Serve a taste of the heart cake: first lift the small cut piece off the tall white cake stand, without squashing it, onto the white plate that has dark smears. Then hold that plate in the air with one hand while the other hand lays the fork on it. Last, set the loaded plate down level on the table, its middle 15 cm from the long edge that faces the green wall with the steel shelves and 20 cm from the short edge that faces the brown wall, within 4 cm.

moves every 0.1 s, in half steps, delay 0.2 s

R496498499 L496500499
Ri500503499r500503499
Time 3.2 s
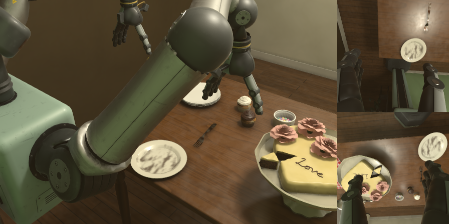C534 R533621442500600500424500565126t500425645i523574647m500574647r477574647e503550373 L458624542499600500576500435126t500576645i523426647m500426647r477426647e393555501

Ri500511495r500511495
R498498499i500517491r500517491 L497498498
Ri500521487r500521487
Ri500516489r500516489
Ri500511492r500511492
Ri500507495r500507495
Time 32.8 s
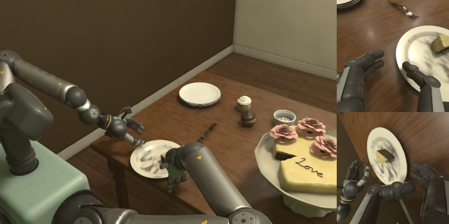C534 R488704469474572564527569433001t500527611i523547647m500546646r477583644e527641351 L457711518570567525526509404038t500529645i523474647m500474647r477397628e345631529

L500508500
L500508500
L498508499
L498508499
L498506499
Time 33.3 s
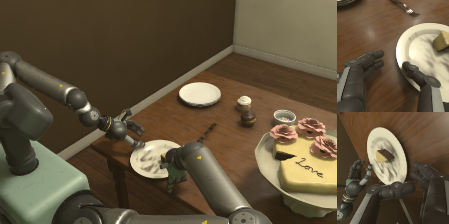C534 R488704470474572564526569433001t500527611i523547647m500546646r477583644e527641351 L457714518570567525526509404038t500529645i523474647m500474647r477397628e345633530

R498498499500500500500 L498498499
hold
Lt500501501
hold
hold
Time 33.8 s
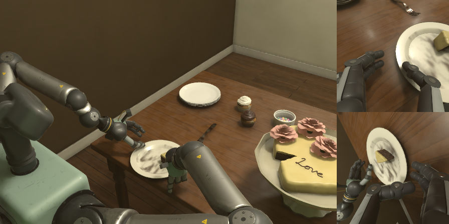C534 R488704470474573564526569432001t500527611i523547647m500546646r477585643e527640352 L457714518570567525526509404038t500529645i523474647m500474647r477397628e345633530

hold
L500504500t500499500
L500508500t500499499e498520509
L497510500e494528511
L495512504500500500500t500499498e497524508
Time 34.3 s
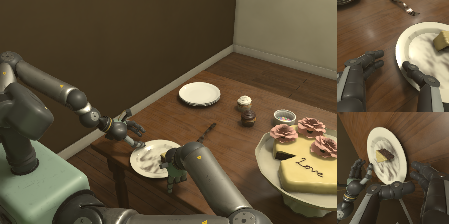C534 R488704469474572564526569433001t500527611i523547647m500546646r477585643e527641351 L458714517570567525526509404038t500529645i523474647m500474647r477397628e345634531

Le499514504
hold
Lt500498501
Lt500497502
Lt500497503
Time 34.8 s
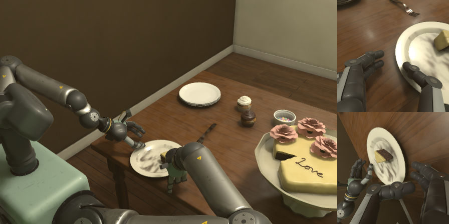C534 R488704469474572564526569433001t500527611i523547647m500546646r477585642e527641351 L458715518571566525526508404039t500530644i523474647m500474647r477397628e344637532

Lt500497503
hold
R500500500
Lt500500499
Lt500502497
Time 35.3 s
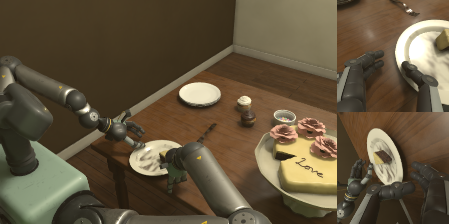C534 R488704469474572564527569433001t500527611i523547647m500546646r477585642e527641351 L458715518571566525526508404037t500528647i523474647m500474647r477397628e343638532

Lt500504495
Rr500505497 Lt500505495
Lt500503496
Lt500502499
Rr500503498 Lt500500502
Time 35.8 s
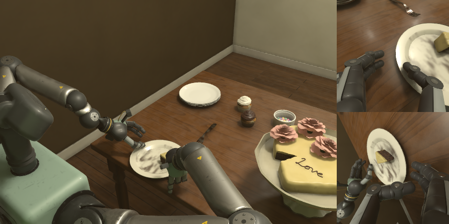C534 R488704469474572564526569433001t500527611i523547647m500546646r477588641e527641351 L458715518571566525526508404040t500531641i523474647m500474647r477397628e344638532

R498496499r500503498 L494502498t500500503
R497492500 L494490498
R497488500 L494482501
R498488499 L492478507
R498490499 L490484507
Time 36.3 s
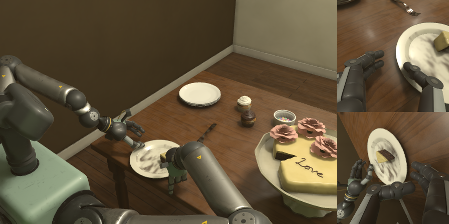C534 R488703470474572564526569433001t500527611i523547647m500546646r477591638e526640351 L457713518570567525526508404041t500532644i523474647m500474647r477397628e343636531

hold
L497496500
hold
R498498499
hold
Rr500505496
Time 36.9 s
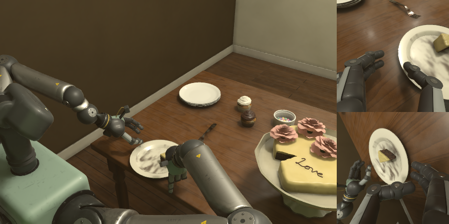C534 R488702470474572564526569433001t500527611i523547647m500546646r477592638e526640351 L456711519570567525526509404041t500532644i523474647m500474647r477397628e341636531

Rr500498501
Rr500499500
Rr500495503
Rr500499501
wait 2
Rr500501499
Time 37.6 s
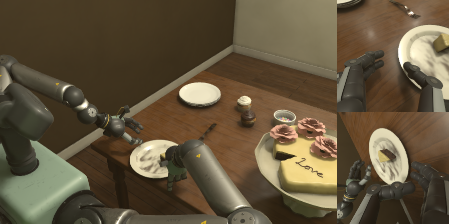C534 R488702470474572564526569433001t500527611i523547647m500546646r477584643e526640351 L456711519570567525526509404041t500532644i523474647m500474647r477397628e341636531

hold
hold
R498490499r500504498
R498484499
R498482499
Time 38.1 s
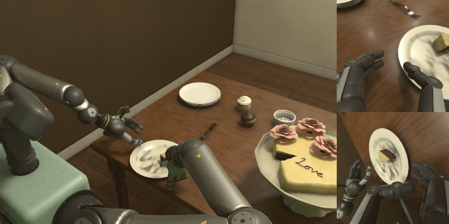C534 R488702470474572564526569433001t500527611i523547647m500546646r477582644e526640351 L456711519570567525526509404041t500532644i523474647m500474647r477397628e341636531

R498486499r500503498
R498490499
hold
hold
hold
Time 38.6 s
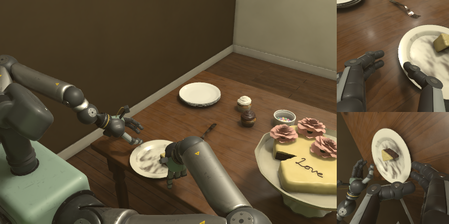C534 R488698470474572564526569433001t500527611i523547647m500546646r477584643e525639350 L456711519570567525526509404041t500532644i523474647m500474647r477397628e341636531

Rr500505497
hold
Rr500502498
Rr500499500
Rr500496502
Rr500492504
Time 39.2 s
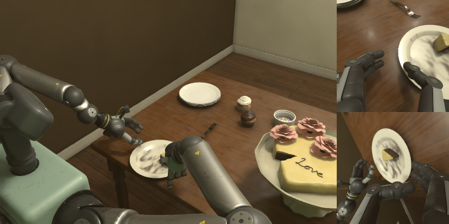C534 R488698470474572564526569433001t500527611i523547647m500546646r477585642e525639350 L456711519570567525526509404041t500532644i523474647m500474647r477397628e341636531

Rr500492504
Rr500493503
Rr500495502
Rr500496501
Rr500496501
Rr500496501
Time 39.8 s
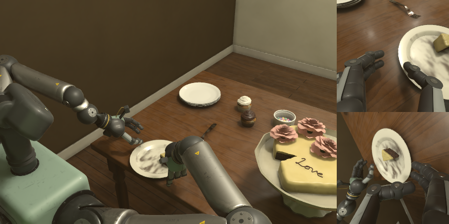C534 R488698470474572564526569433001t500527611i523547647m500546646r477573647e525639350 L456711519570567525526509404041t500532644i523474647m500474647r477397628e341636531

Rr500495501
Rr500495501 L499500502
Rr500495501 L500502503
Rr500495501 L500506503
Rt500500497r500495500 L500508500
Rt500500497r500496500 L498508499
Rt500500496r500496500 L498508499
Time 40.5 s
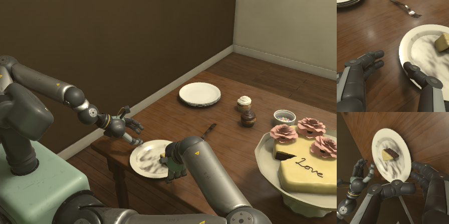C534 R488698470474572564526569433001t500527609i523547647m500546646r477565649e525639350 L456713520570567525526509404041t500532644i523474647m500474647r477397628e341637531

Rt500499496r500495500 L498508499
Rt500499497r500495500 L498506499
Rr500495500 L498498499
Rt500499497r500495500 Lt500500501
Rt500499497r500495500
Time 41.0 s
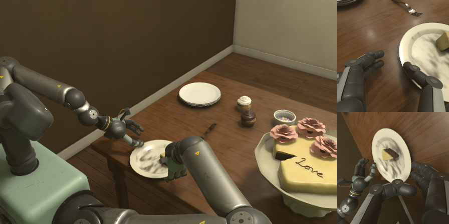C534 R488698469474572564526569433002t500526603i523547647m500546646r477558649e525639350 L456714520570567525526509404041t500532644i523474647m500474647r477397628e341638531

Rr500495499
Rr500496499
Rr500496499
Rr500495499 L498500499t500500501
Rt500500501 L497504500
L497506500
L496510502
Rt500500499 L496514502
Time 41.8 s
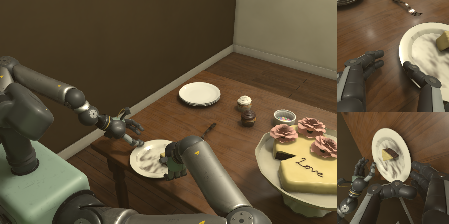C534 R488698469474572564526569433003t500525600i523547647m500546646r477547647e526638350 L456714520570567525526509404040t500532645i523474647m500474647r477397628e341638531

Rt500500498 L496516502
L496514502
hold
hold
hold
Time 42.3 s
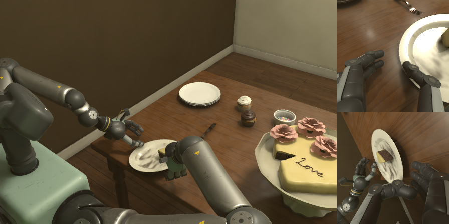C534 R488698470474572564526569433003t500525599i523547647m500546646r477547647e525639350 L456716520571566525526508404040t500531645i523474647m500474647r477397628e340640532

Rt500500501
hold
Rt500500502
R496500502t500499500
R490508510501500496500
R484516521502500491500t500499499
R478520529500500490500 L497506500
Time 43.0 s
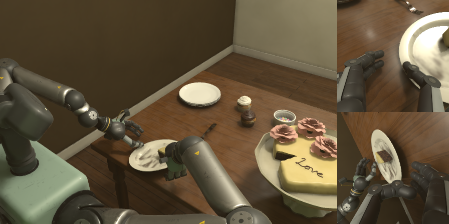C534 R488698470474572564527569433003t500525600i523547647m500546646r477547647e526638352 L456716520571566525526508404039t500530645i523474647m500474647r477397628e340640532

R476518532502500491500
R480514533504500495500t500499499
R483512530504500498500t500500498
R487508528506500499500
R487506528507500500500t500500499
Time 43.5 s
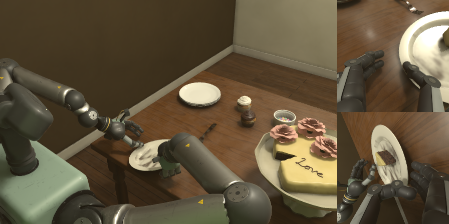C534 R482704479480573566532568434004t500524598i523547647m500546646r477547647e526633365 L456716520571566525526508404040t500531645i523474647m500474647r477397628e340640532

R489504527508500503500t500500501e498490526
R489504524509500504500t500500501
R492502517512500504500t500501502
R497500508516498505500t500501501m500499501e506520492
R498498503515498506500t500500499e505514486 Lt500500501
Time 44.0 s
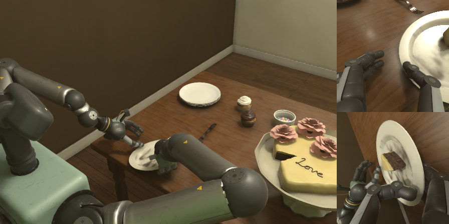C534 R479705486478567571530574440005t500524598i523547647m500547646r477547647e527633371 L456716521570566525526508404040t500531645i523474647m500474647r477397628e340640532

R499496502512500504500t500499499
R499498502506500502500m500499500r500498500
Rt500499499m500499499r500498499
R498500499
Rr500498500
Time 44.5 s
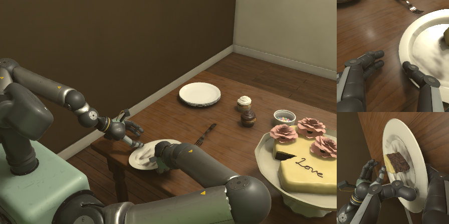C534 R479705487475560576528580447004t500524598i523547647m500546647r477547647e528635368 L456716520570567525526508404039t500530646i523474647m500474647r477397628e340640532

hold
R498500503t500501501m500501500
R495500506r500499501
R496500509t500501502r500500501
R500498497t500501501m500500501 L498498499500500500500
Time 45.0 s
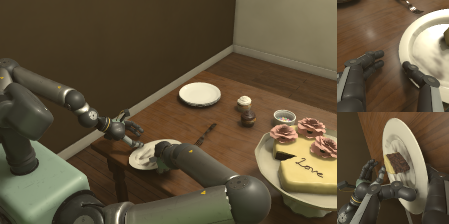C534 R479705488475560576528580447004t500524598i523547647m500546646r477545647e528635369 L456716520570567525526508404039t500530646i523474647m500474647r477397628e340640532

Rt500499499i500499500
R500498497t500498500
Rm500499500r500500499
Rt500499499i500498499r500501499
Rt500500499i500499499m500498500r500503499
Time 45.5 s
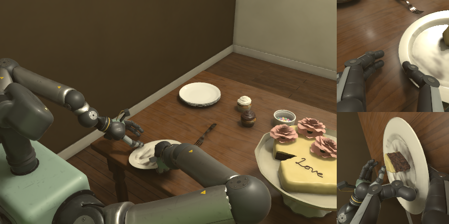C534 R479705487475560576528580447005t500523598i523546647m500546647r477546647e528635369 L456716520570567525526508404039t500530646i523474647m500474647r477397628e340640532

Rt500501499i500493500m500493500r500493500
Ri500493500r500493500
Rt500501501i500493500r500493500
Rt500501501i500493500m500496500r500493500
R497496500
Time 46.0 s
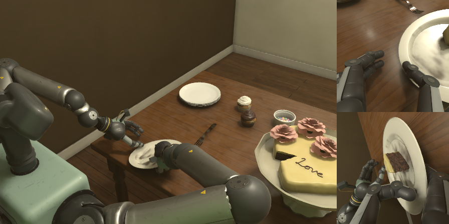C534 R479706487475560576528580447000t500524598i523542646m500542647r477542647e528635369 L456716520570567525526508404039t500530646i523474647m500474647r477397628e340640532

hold
Rt500500498
Rt500499499
hold
hold
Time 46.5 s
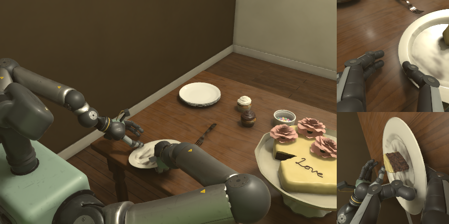C534 R479705488475560576528580446001t500523598i523541647m500541647r477541647e528635369 L456716520570567525526508404039t500530646i523474647m500474647r477397628e340640532

hold
hold
R501496498
hold
hold
hold
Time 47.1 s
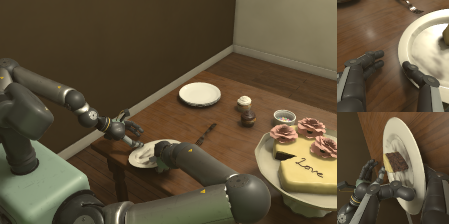C534 R479705488475560576528580447001t500522598i523540647m500541647r477541647e528635369 L456716520570567525526508404039t500530646i523474647m500474647r477397628e340640532

L496486502
R498496499502500501500 L492470507
R498496496506500505500 L488454509
R502496494511500508500e504518481 L485442514
R506494492516498515500e505522471 L478432523
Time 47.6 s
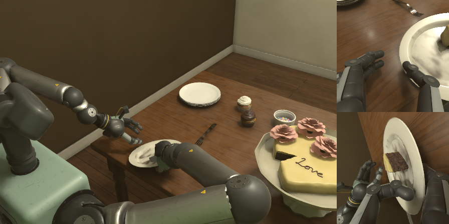C534 R479705488473557578526582449001t500522598i523540647m500541647r477540647e528636368 L454709522570567525526508404039t500530646i523474647m500474647r477397628e337638531

R506490492520498517500e505530466 L469430531
R506482489521500516500e502520464 L469434531
R504468491518500513500e496502472 L471442528
R502454494514500508500e492488477 L478456523
R499450494511500506500 L484472515
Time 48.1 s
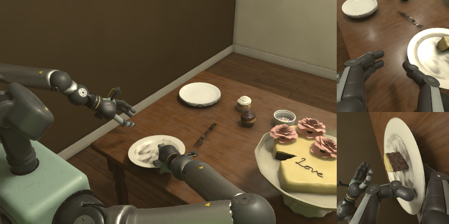C534 R481701486467542585515591461002t500522598i523541647m500541647r477541647e528640359 L447693530571567525526508404039t500530646i523474647m500474647r477397628e323637525

R499452494509500504500 L492484507
R501460496509500502500
R500476497
hold
R498496499502498501500
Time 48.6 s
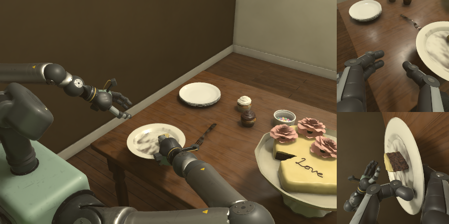C534 R481691485466535587513594468002t500521599i523541647m500541647r477541647e527639354 L445689532570567525526508404039t500530646i523474647m500474647r477397628e321637524

hold
hold
hold
R503500482502498501500 L516500495501494498500
R508502466503492500500 L539500492501490498500
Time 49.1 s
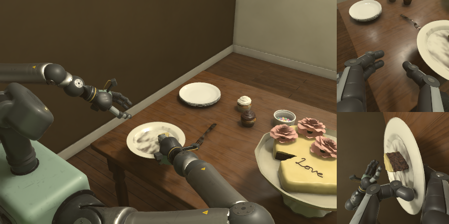C534 R481691485465534587513594468002t500522598i523541647m500541647r477541647e527639354 L445689532570567525526508404039t500530646i523474647m500474647r477397628e321637524

R514504455503488500500 L565500484501484498500e594444508
R515504451503488500500 L583502483501478498500
R514506448501488498500 L594502481501474498500
R514506448501486498500 L601504479501472498500
R514504448503486500500 L604504478502470497500
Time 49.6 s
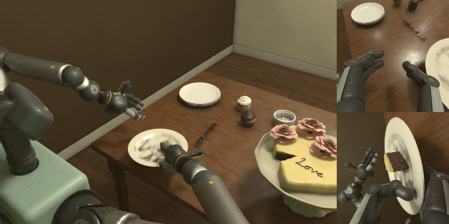C534 R484693474457534584516594470002t500521598i523541647m500541647r477541647e524648340 L464690529566566537542509410039t500530646i523474647m500474647r477397628e348623526

R514506448503486500500 L606502480502470497500e666468450
R513506450501486498500 L603502480502472497500e654482439
R510504450500488500500 L603504480502472497500
R507502458502490501500 L603504480502470497500
R505502466502490501500 L603504483502470497500
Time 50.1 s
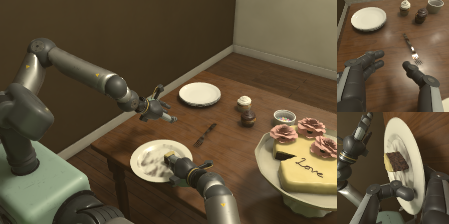C534 R488695460447533578520594474002t500522598i523541647m500541647r477541647e519664326 L493692525554564555565509425039t500530646i523474647m500474647r477397628e392616512

R504500481 L598508486502474497500
L585516497501478498500
L568526513501482498500
L549532525501490498500
R496496499 L528532529501496498500
